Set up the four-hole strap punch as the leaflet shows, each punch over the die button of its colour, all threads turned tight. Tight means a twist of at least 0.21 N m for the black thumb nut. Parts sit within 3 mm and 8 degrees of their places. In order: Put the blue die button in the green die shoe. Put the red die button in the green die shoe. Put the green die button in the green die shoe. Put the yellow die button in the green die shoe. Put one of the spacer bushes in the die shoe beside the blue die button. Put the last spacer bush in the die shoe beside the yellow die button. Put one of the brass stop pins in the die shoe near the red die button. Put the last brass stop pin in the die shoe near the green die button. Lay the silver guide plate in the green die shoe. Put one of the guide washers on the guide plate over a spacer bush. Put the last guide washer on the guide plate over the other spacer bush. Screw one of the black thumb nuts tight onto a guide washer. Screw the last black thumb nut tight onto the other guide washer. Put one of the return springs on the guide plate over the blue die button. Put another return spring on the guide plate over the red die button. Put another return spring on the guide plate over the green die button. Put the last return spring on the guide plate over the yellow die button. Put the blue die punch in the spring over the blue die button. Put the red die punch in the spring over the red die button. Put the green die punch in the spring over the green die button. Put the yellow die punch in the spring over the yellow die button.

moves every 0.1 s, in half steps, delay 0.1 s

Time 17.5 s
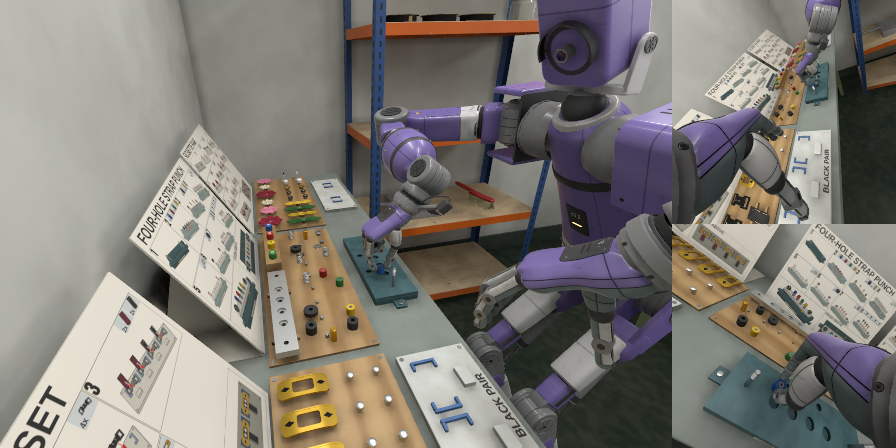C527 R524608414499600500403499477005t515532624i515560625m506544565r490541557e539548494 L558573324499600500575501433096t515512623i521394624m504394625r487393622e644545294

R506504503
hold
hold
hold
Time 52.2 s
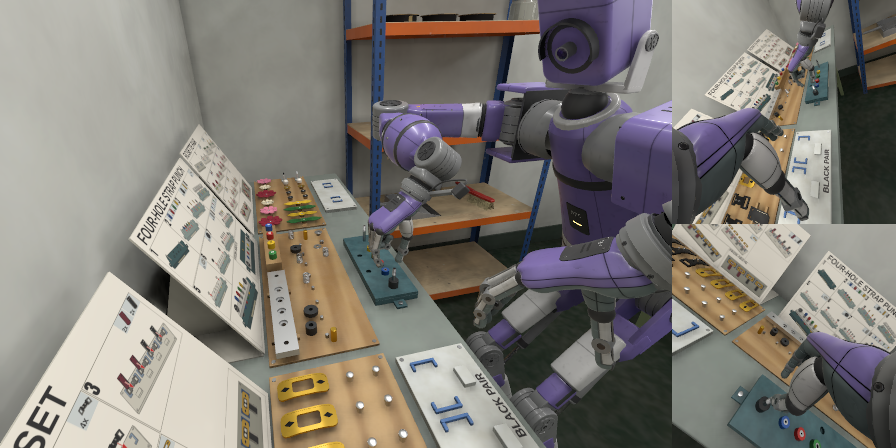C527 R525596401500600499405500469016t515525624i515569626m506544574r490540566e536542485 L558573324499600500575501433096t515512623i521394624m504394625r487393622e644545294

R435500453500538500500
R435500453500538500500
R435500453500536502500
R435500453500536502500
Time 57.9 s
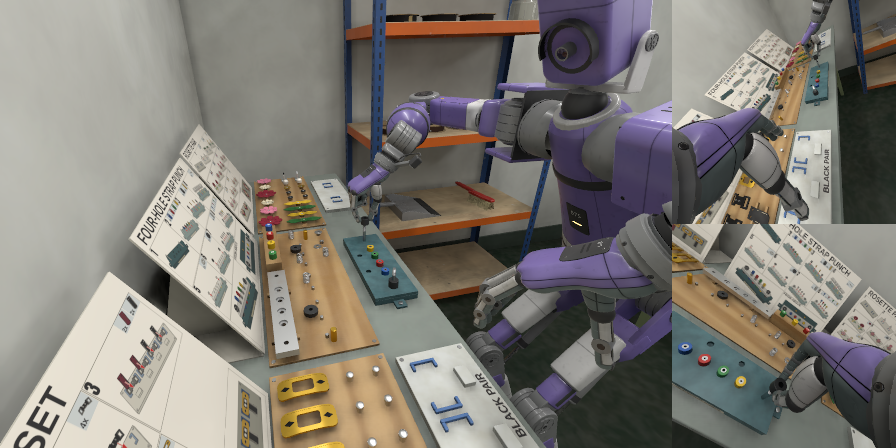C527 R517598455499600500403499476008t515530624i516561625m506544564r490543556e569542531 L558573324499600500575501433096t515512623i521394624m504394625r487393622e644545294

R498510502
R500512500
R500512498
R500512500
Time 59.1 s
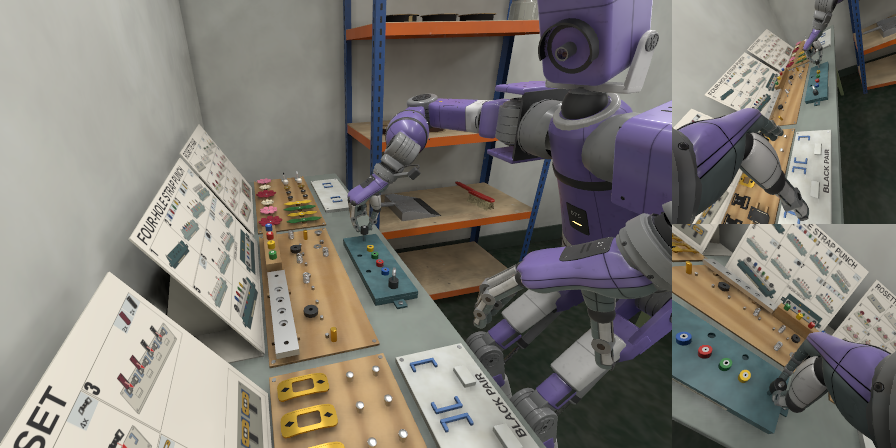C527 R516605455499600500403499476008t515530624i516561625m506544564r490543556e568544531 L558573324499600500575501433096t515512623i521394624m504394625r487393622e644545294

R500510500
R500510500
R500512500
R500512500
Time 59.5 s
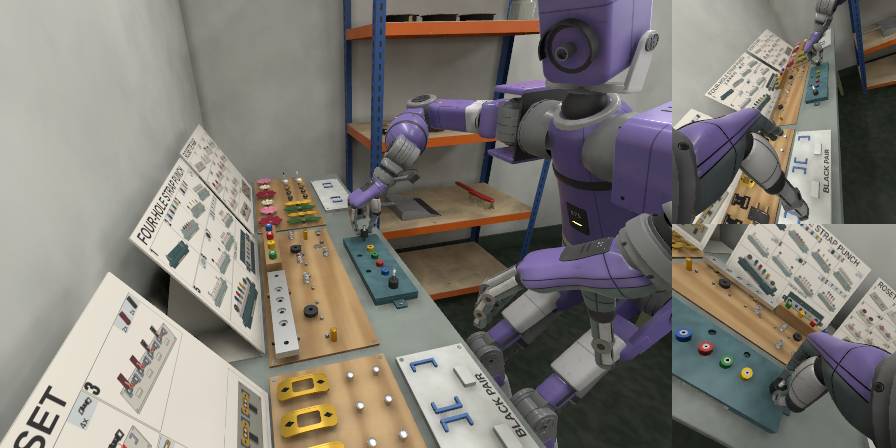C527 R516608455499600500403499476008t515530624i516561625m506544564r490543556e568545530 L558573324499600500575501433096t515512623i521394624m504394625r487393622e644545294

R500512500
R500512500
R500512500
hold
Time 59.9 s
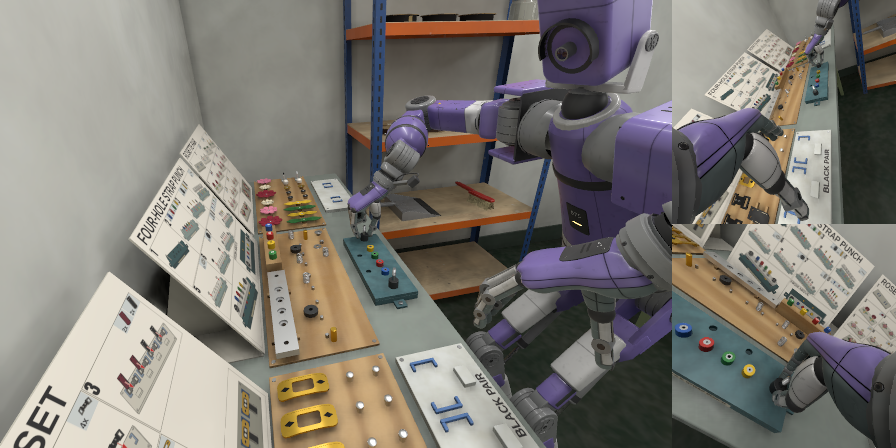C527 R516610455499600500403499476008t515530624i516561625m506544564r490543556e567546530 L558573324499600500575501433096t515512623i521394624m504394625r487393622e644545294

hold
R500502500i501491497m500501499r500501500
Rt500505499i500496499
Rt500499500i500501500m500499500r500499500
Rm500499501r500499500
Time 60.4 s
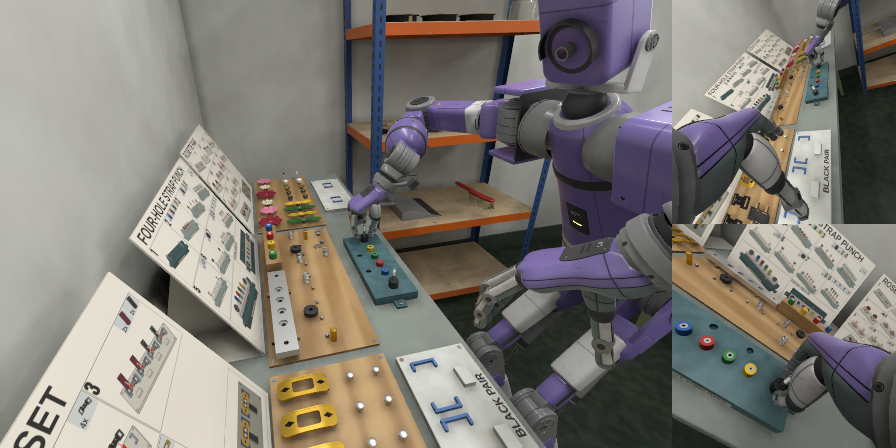C527 R516611455499600500403499476008t515530624i516561625m506545563r490543556e567546530 L558573324499600500575501433096t515512623i521394624m504394625r487393622e644545294

Rt500498500i500501500
Rt500498500i500502500
Rt500496500i500504500
Rt500497500
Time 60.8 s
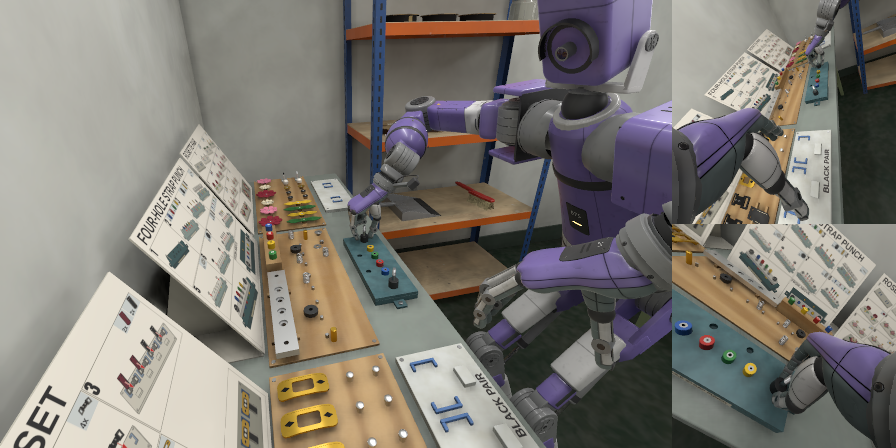C527 R516611455499600500403499476011t515528624i516563626m507544564r490542556e567546530 L558573324499600500575501433096t515512623i521394624m504394625r487393622e644545294

Rt500499500i499503500m500501503r500499505
Rm500500506r500498506
Rr500498506
R500486500m500501504r500499505
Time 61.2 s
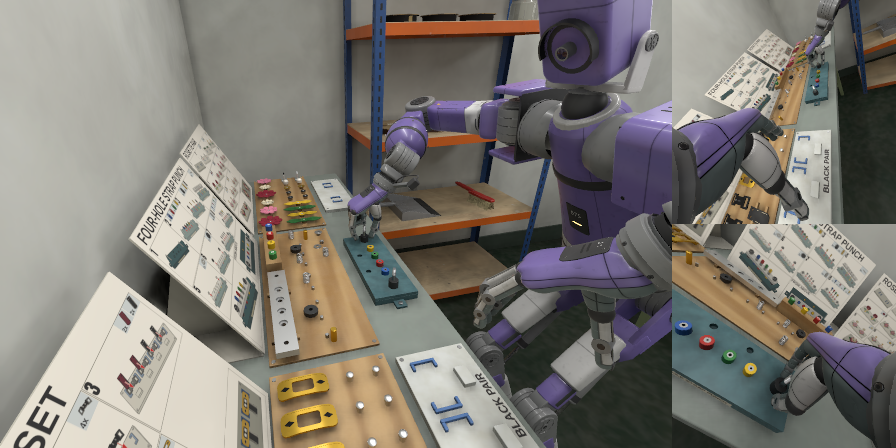C527 R516611455499600500403499476016t515525624i515567626m507545567r490541560e567546530 L558573324499600500575501433096t515512623i521394624m504394625r487393622e644545294

R500466500m500499504r500500504
R500444498m500499504
R499428492m500499504
R494442477r500500501
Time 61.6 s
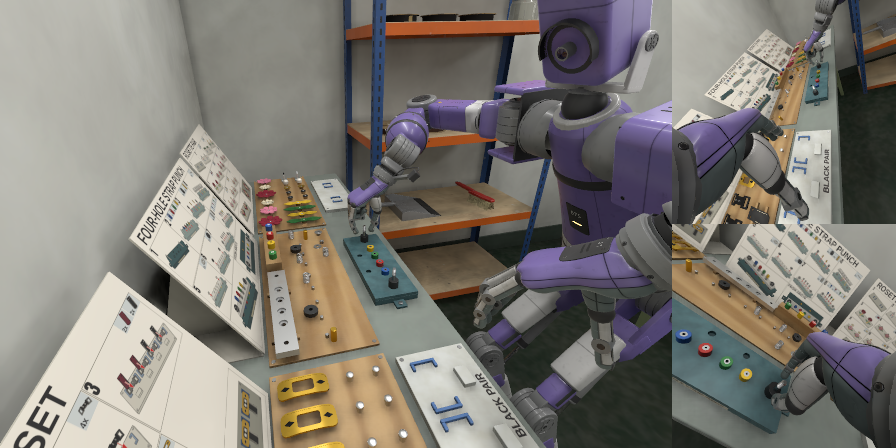C527 R516604454499600500403499477015t515526624i515568626m507543572r490540565e568545531 L558573324499600500575501433096t515512623i521394624m504394625r487393622e644545294

R492472463e465484474
R493492469
hold
hold
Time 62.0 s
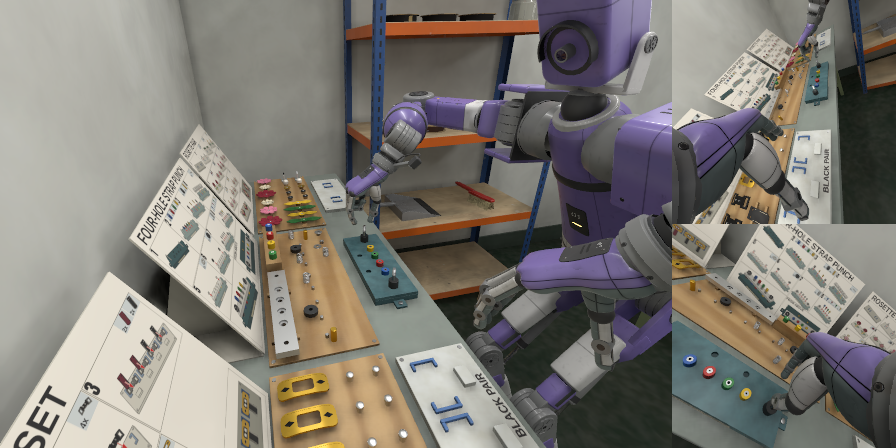C527 R515597449499600500403499476015t515526624i515568626m507543574r490540566e563541527 L558573324500600500575500433096t515512623i521394624m504394625r487393622e644545294

hold
hold
Rt500498501i500503501m499500502
Rt500489502i501514502m499500514
Rt500475501i504525501m498515536
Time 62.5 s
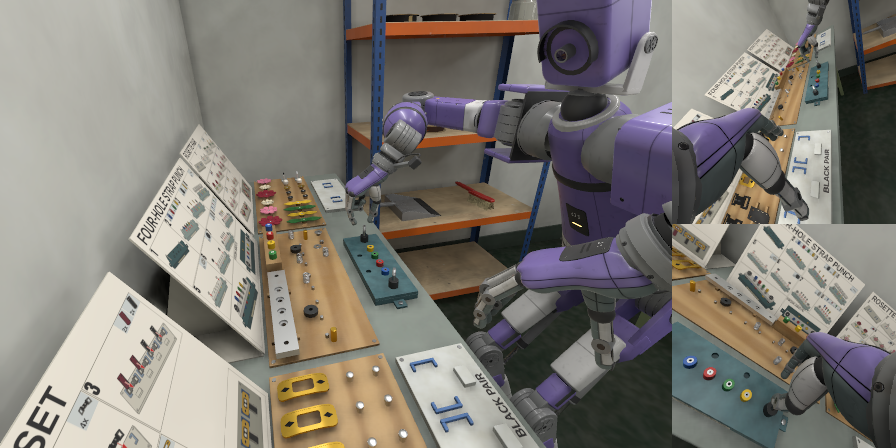C527 R515597449499600500403499476016t515525624i515568626m506543575r490540566e563541527 L558573324499600500575501433096t515512623i521394624m504394625r487393622e644545294

Rt500468499i507531498m498547547
Rt500473497i506523497m499560535
Ri505514497m502543514
Rm502524501
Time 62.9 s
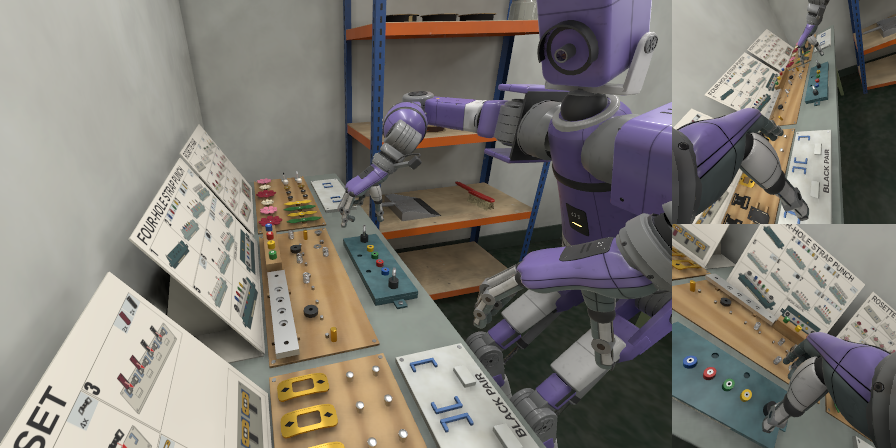C527 R515597449499600500403499476082t515494625i521600626m504582624r490540566e563541527 L558573324499600500575501433096t515512623i521394624m504394625r487393622e644545294

hold
Rt500501500i501497501m500499500
R497500492t500506501i500490501m500489500
R494502479t500512501i500485501m500488500
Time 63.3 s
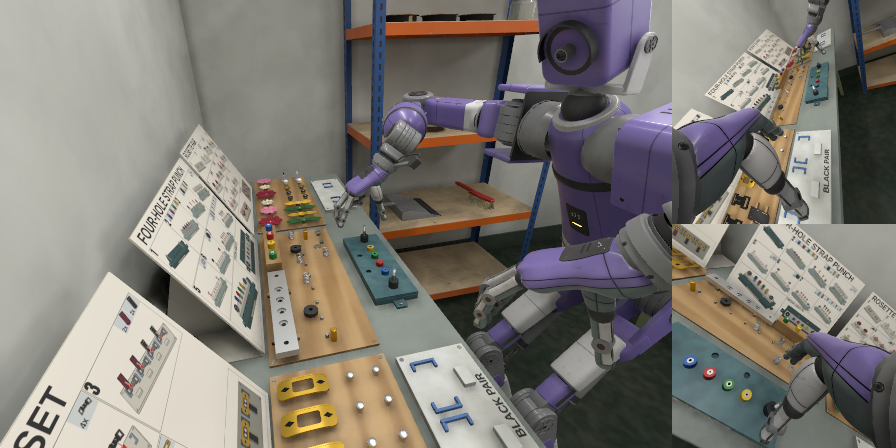C527 R515597449499600500403499476096t515489623i523605624m506605625r490540566e563541527 L558573324499600500575501433096t515512623i521394624m504394625r487393622e644545294

R492502463t500515501i500488500m500488500
R489502449t500512500i500489500m500488500
R487502436t500511500i500489500m500488500
R486504424t500512500i500489500m500488500
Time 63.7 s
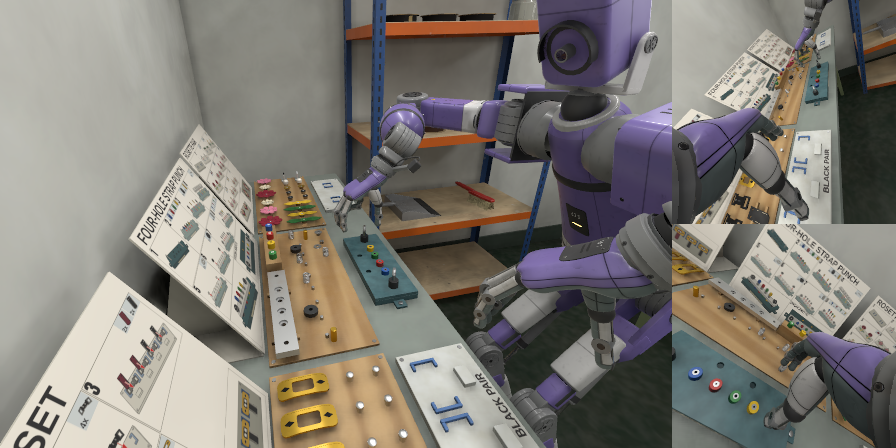C527 R513597441499600500403499476070t515504625i523589626m506589625r490540566e556541521 L558573324499600500575500433096t515512623i521394624m504394625r487393622e644545294

R484504420t500512500i500489500m500488500
R482504420t500511500i500488500m500488500e450496420
R483504418500502500500t500510500i500488500m500488500
R483502418t500510500m500495500
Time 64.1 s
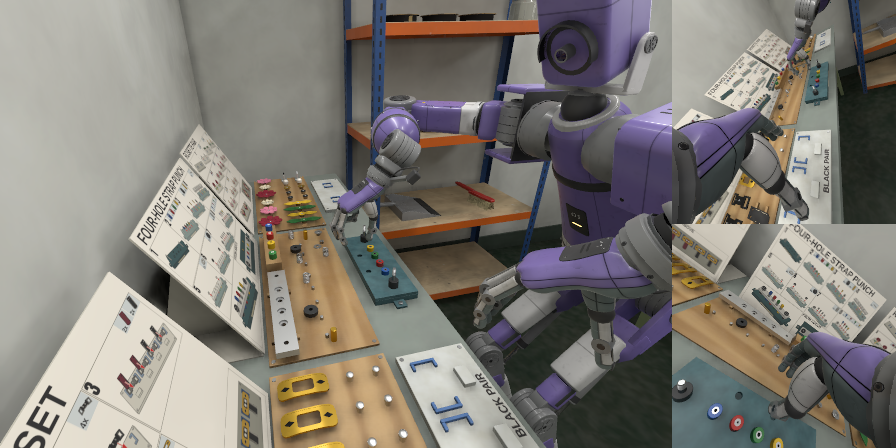C527 R509598425500600500403500477042t515517624i523574626m506573625r490540566e544541506 L558573324500600500575500433096t515512623i521394624m504394625r487393622e644545294

R484502420500500500500t500510500i500494500m500495500
R483504418t500501499i500497499m500497499
R483504418t500500499i500499500m500499500
R483504418t500500499i500499500m501500500
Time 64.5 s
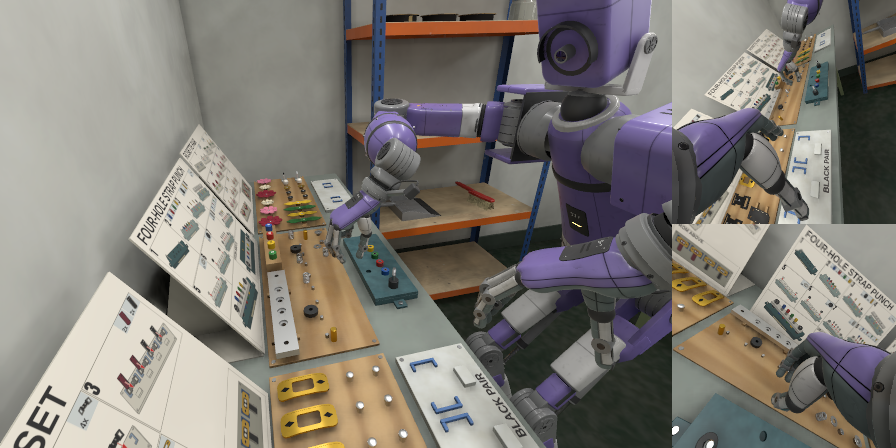C527 R505599407500600501403500477023t515527624i523565625m506566625r490540566e536542488 L558573324500600500575500433096t515512623i521394624m504394625r487393622e644545294

R485504418t501506500i500498500m500498500r500500499
R484504420t501510499i500495499m500496499r500500497
R484502420t500498501i500499500m500499500r500500499
R482502420t500498500r500500501
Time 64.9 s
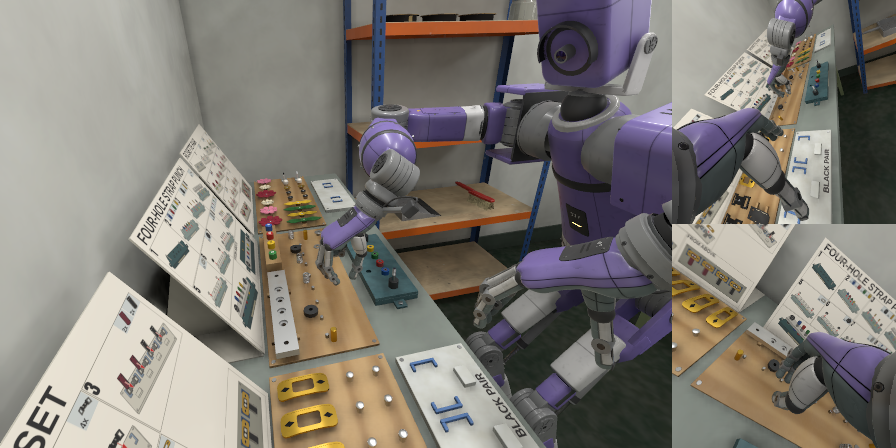C527 R501599389500600501403500477017t516531624i523563625m506564625r490540565e533543470 L558573324500600500575500433096t515512623i521394624m504394625r487393622e644545294

R484504426t499497501
R487504436i500501500
R489502451
R494500465
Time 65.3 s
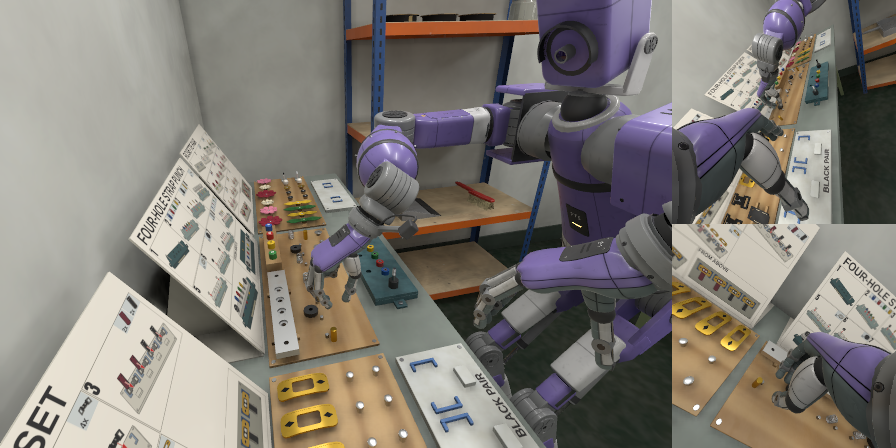C527 R498600373500600501403501477020t515529624i523563625m506564625r490540566e534544454 L558573324500600500575500433096t515512623i521394624m504394625r487393622e644545294

R496500479
hold
hold
hold
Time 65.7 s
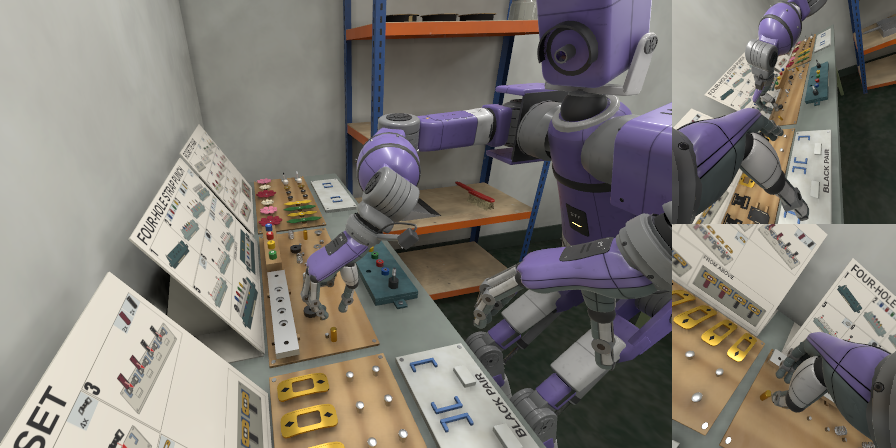C527 R497600368500600500403500477019t515529624i523563625m506564625r490540566e535545448 L558573324499600500575500433096t515512623i521394624m504394625r487393622e644545294

R500514500
R500532500
R500546500
R500550500t500503500i500498500m500497500
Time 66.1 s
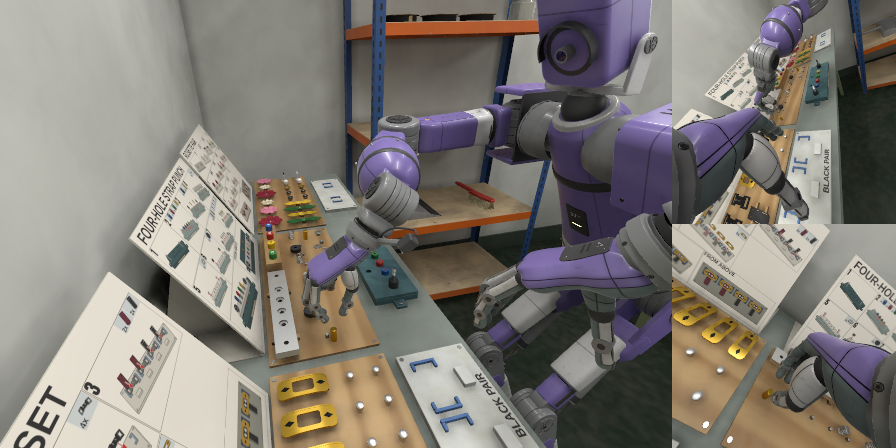C527 R497603368500600500403500477019t515529624i523563625m506564625r490540566e535546448 L558573324499600500575501433096t515512623i521394624m504394625r487393622e644545294

R502542500t500505500i500496500m500495500
R502528500t500505500i500496500m500495500
R500514502t500505500i500495500m500495500
Rt500505500i500495500m500495500
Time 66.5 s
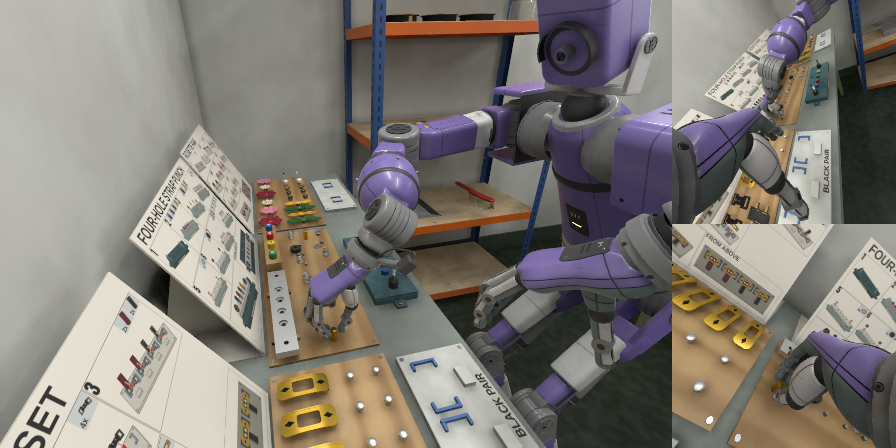C527 R497612368500600500403500477012t515533625i523560625m506560625r490540566e536551448 L558573324499600500575501433096t515512623i521394624m504394625r487393622e644545294

R500500500t500505500i500495500m500495500
Rt500500499i500499500m500495500
Rt500503499i500498499m500499499
Rt501508497i499496498m500498498r500500499
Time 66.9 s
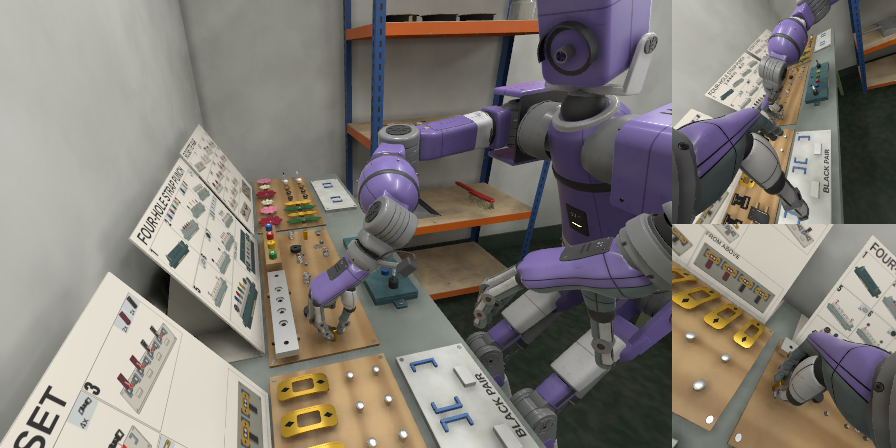C527 R497613368500600500403500477005t515536625i524557626m506555626r490540566e536551448 L558573324499600500575501433096t515512623i521394624m504394625r487393622e644545294

Rt501510497r500500497
R500498500
R500484502m500497499r500500497
R503470508t501507498r500500497
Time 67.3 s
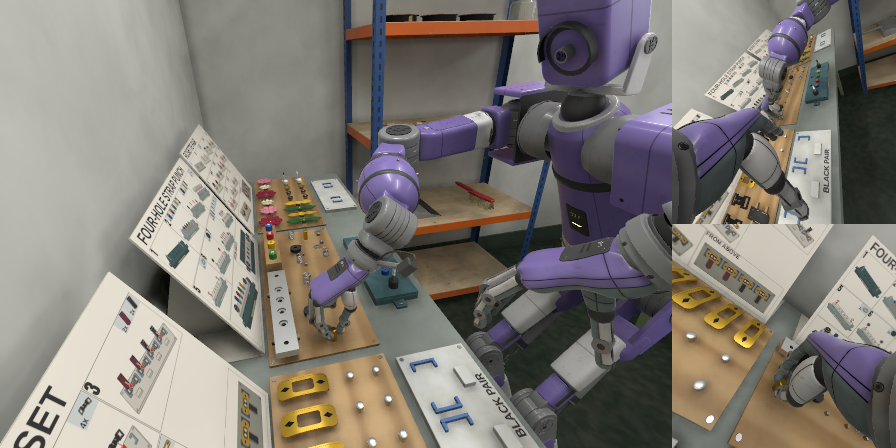C527 R497613368500600500403500477004t515537624i524557625m506556625r490540564e536551448 L558573324499600500575501433096t515512623i521394624m504394625r487393622e644545294

R513470534
R522480559r500500497
R528490579t501508498i499495499m499496498r500501497
R533496590t501509497
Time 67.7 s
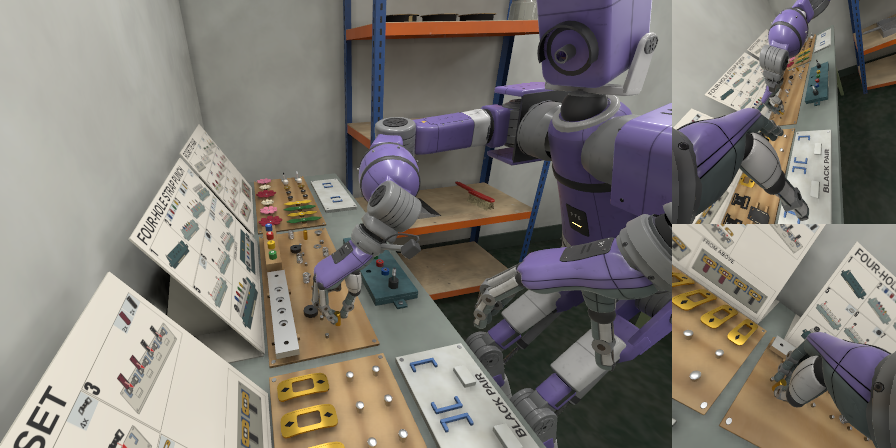C527 R500607375500600500403500477004t515537624i524557625m507555625r490540560e534548456 L558573324499600500575501433096t515512623i521394624m504394625r487393622e644545294

R536500594t501510497i499494498r500501498
R536500594r500501498
R536500596
R536502594r500501499
